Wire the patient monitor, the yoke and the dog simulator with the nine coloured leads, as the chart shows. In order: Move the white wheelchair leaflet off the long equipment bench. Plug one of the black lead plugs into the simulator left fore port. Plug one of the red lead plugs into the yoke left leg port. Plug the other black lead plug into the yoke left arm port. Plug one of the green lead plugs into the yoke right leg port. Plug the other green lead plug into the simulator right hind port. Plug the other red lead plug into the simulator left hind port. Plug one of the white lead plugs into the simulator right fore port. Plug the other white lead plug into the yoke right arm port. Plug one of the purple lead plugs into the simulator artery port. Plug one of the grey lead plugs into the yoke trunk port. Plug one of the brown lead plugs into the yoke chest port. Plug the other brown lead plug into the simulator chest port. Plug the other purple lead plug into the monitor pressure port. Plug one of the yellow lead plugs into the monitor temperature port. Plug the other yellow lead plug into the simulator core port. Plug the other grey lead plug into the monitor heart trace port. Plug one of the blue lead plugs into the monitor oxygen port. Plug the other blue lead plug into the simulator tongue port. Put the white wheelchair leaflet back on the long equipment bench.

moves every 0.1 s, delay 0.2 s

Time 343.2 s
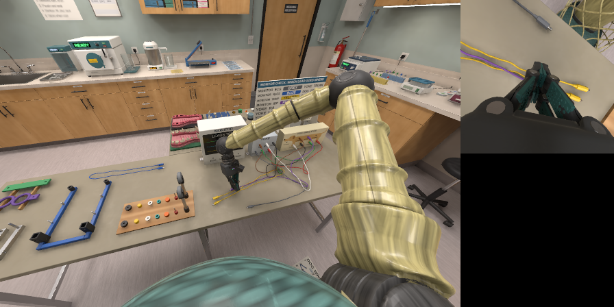C542 R509669365519591463410500456000e594547365 E484542

R499509499499502500500
R499509500
R500506501
R499503502
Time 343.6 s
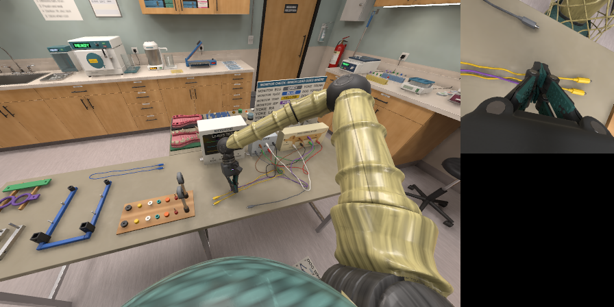C542 R509672365517590459407500462000e594549365 E484542

R498502505
R495503512
R492504519e492507504
R492505520e490510505
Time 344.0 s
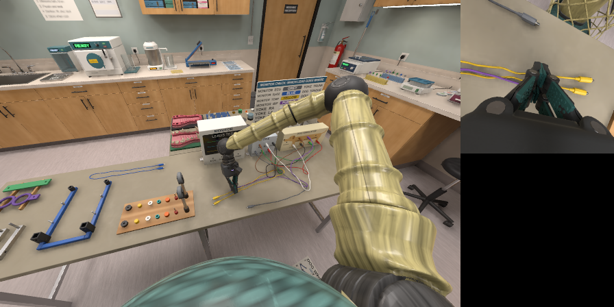C542 R508672366517590459407500462000e592549366 E484542

R492502519
R494496512
R498492503500500500540
R500491499500500500540
